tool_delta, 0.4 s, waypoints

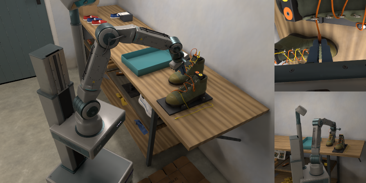R 299 659 1021, 41 88 24, -74 48 -48, 5. Base. Camera 820, 2 62 78, 100 -4 0

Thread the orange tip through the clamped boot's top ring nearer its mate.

R404550471470492471495
